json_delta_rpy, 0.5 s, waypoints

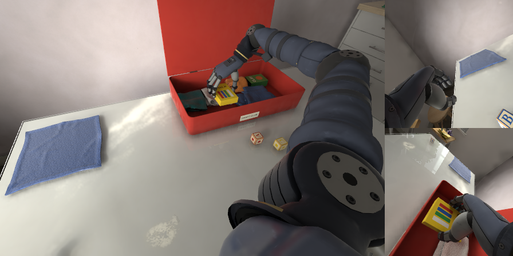R 451 -575 130, 0 0 -100, 44 90 0, 70, tips 15 5 125, 21 89 125, 4 90 125, -13 90 122, -28 86 109. L 472 251 134, 41 -26 -87, -87 18 -46, 30, tips 15 -25 124, 21 -69 125, 4 -70 125, -13 -69 122, -28 -72 109. Base. Head -45 46. Camera 107 -57 556, 49 -49 -72, -71 -71 0

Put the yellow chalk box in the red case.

{"right": {"position": {"x": -7.7, "y": 2.8, "z": -51.6}, "grip": 0.57, "thumb": {"thumb_x": 0.4, "thumb_y": 14.8, "thumb_z": -0.2}, "index": {"index_x": 0.0, "index_y": -7.9, "index_z": 0.1}, "middle": {"middle_x": 0.1, "middle_y": -4.7, "middle_z": -0.2}, "ring": {"ring_x": 0.1, "ring_y": -1.3, "ring_z": 0.0}, "little": {"little_x": -0.1, "little_y": 0.0, "little_z": 0.0}}, "left": {"position": {"x": -0.2, "y": 0.1, "z": 0.2}, "thumb": {"thumb_x": 0.1, "thumb_y": 0.2, "thumb_z": 0.0}, "index": {"index_x": 0.0, "index_y": 0.1, "index_z": -0.1}, "middle": {"middle_x": 0.0, "middle_y": -0.1, "middle_z": 0.0}, "ring": {"ring_x": 0.0, "ring_y": -0.1, "ring_z": 0.0}, "little": {"little_x": 0.3, "little_y": -0.2, "little_z": -0.1}}}
